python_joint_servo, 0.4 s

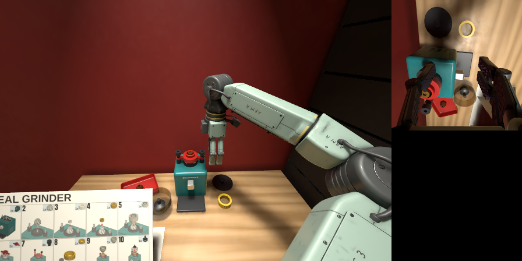R joints 42 114 -71 99 -63 103 129, 669 108 248, 1 0 -100, -90 -44 -1, 70. Torso joints 599. Base. Camera 242 30 577, 83 29 -47, 33 -94 0
arm.servo_j([0.728, 1.984, -1.235, 1.727, -1.100, 1.805, 2.246])
arm.gripper.move(0.070)
torso.move(0.599)
base.move(0.000, 0.000, 0.000)

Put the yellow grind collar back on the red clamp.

arm.servo_j([0.897, 1.831, -1.255, 1.895, -1.216, 1.775, 2.011])
